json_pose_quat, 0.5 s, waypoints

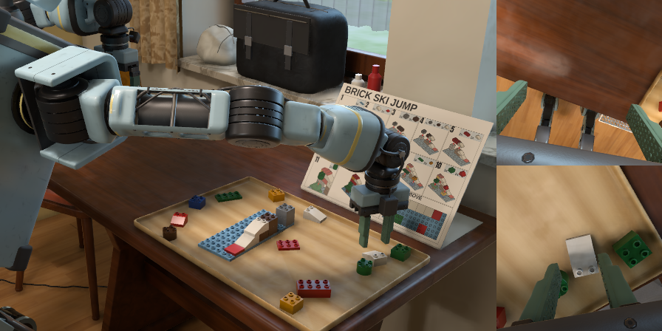R 488 -674 56, 0 1 -100, 84 -55 -1, 42. L 431 31 245, 0 0 -100, 0 -100 0, 110. Base. Camera -590 -1144 711, 74 55 -39, 60 -80 2
{"right": {"position": [0.488, -0.674, 0.056], "rotation": [0.005, -0.879, -0.476, -0.002], "gripper": 0.042}, "left": {"position": [0.431, 0.031, 0.245], "rotation": [0.000, 1.000, 0.000, 0.000], "gripper": 0.110}, "base": [0.000, 0.000, 0.000]}

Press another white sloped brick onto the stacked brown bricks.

{"right": {"position": [0.489, -0.678, 0.049], "rotation": [0.001, -0.874, -0.485, -0.002]}}
